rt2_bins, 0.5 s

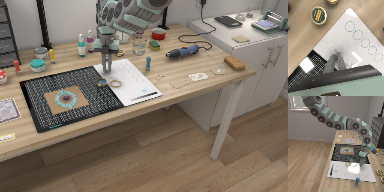R 563 -44 27, -1 1 -100, -57 -82 0, 14. Base. Camera -453 429 716, 65 -46 -60, -52 -85 7

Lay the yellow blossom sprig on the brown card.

0 90 174 149 128 127 159 224 128 128 128
